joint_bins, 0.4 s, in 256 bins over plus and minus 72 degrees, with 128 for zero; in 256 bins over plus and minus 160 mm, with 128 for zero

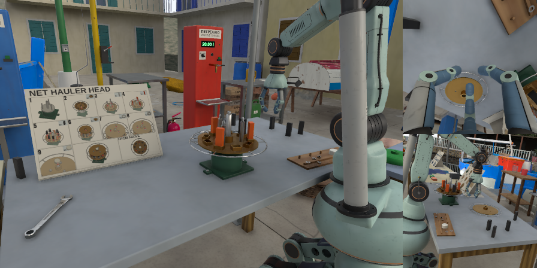R joints 17 -11 119 5 61 -112, 311 -83 167, 0 2 -100, -4 100 2, 37, tips 0 -27 146, 23 13 146, -23 13 146. Torso joints 136. Base. Camera -240 896 403, 67 -67 -31, -70 -71 2

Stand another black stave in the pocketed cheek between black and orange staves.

153 142 120 133 126 99 72 128 128 128 128 128 128 128 128 128 128 128 128 128
